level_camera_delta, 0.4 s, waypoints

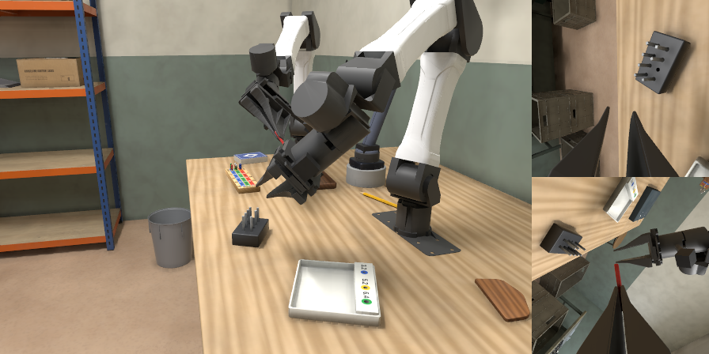R 28 174 844, -3 33 -94, 70 -67 -26, 3. L -1 224 663, -71 68 16, 68 73 -7, 23. Camera 342, 0 30 95, 100 1 0

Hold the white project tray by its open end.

R536497492520481531497 L515518445494498461500
